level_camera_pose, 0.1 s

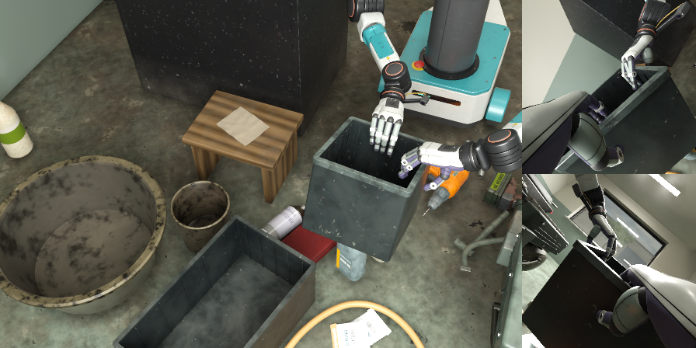R 240 1184 1034, -25 68 -69, -13 -73 -68, 18, tips 16 30 123, 21 80 124, 4 46 122, -12 64 120, -28 65 108. L 282 1113 880, -43 90 -10, 73 28 -62, 44, tips 16 -17 122, 21 -78 123, 4 -74 123, -12 -75 120, -28 -79 107. Camera 1583, -6 77 63, 100 7 0
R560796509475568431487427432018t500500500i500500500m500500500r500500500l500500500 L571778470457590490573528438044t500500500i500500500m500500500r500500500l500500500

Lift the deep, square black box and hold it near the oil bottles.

R560794509473564428489424436003t501547471i500495500m502488493 L569784468457590490573528438037t499498500i500505500m500505500r500506500l500503501
